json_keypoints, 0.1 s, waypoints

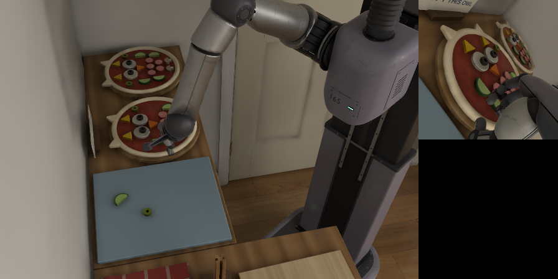R 416 -321 51, 0 0 -100, -39 -92 0, 14, tips 14 21 90, 15 58 92, 6 36 62, -8 34 55. Base. Camera 929 390 987, -48 -50 -72, -73 68 1
{"arm": {"points": [415.7, -320.5, 171.4, 422.0, -305.3, 51.3, 409.0, -336.4, 51.4], "thumb": [14.2, 20.6, 90.1], "index": [14.5, 57.6, 91.9], "middle": [5.6, 36.2, 61.7], "ring": [-8.2, 34.0, 55.0]}, "base": [0.0, 0.0, 0.000]}

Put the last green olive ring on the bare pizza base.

{"arm": {"points": [512.0, -253.9, 172.3, 514.1, -237.9, 52.2, 508.9, -270.7, 52.3], "thumb": [14.3, 20.9, 90.5], "index": [14.6, 57.7, 91.8], "middle": [5.6, 36.2, 62.0], "ring": [-8.2, 34.2, 54.6]}, "base": [0.1, 0.0, 0.000]}
